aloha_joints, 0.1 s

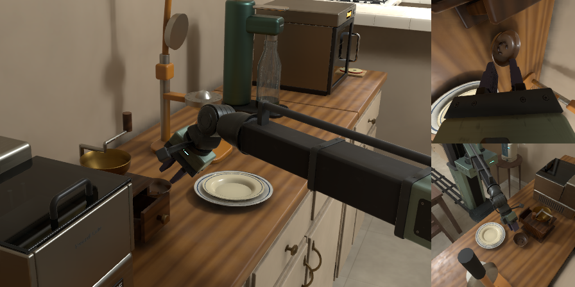R joints 23 157 157 14 -54 -113, 817 -294 85, 62 -5 -79, 78 -7 62, 25. Torso joints 618. Camera 248 730 627, 38 -84 -38, -91 -42 2
[0.409, 0.157, 0.157, 0.244, -0.945, -1.969, 0.27, 0.618]

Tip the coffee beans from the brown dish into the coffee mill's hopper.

[0.410, 0.156, 0.156, 0.249, -0.935, -1.973, 0.27, 0.591]
